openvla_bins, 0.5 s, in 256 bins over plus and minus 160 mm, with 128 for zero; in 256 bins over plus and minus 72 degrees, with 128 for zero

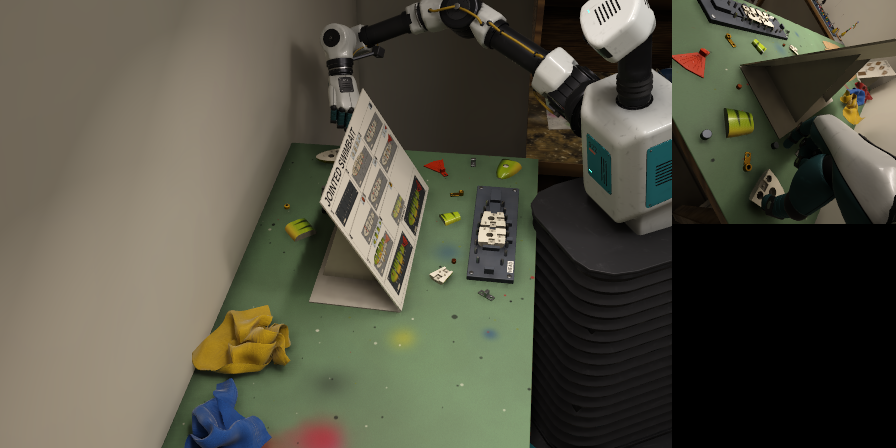R 30 -228 2103, -8 81 58, 26 58 -77, 44, tips 15 7 124, 15 87 125, 7 44 74, -10 40 66, -22 39 60. Base. Camera 1226, -5 -78 -63

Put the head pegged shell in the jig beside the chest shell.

101 145 140 130 136 140 117 128 128 128 128 128 128 128 128 128 128 128 128 128 128 128 128 128 128
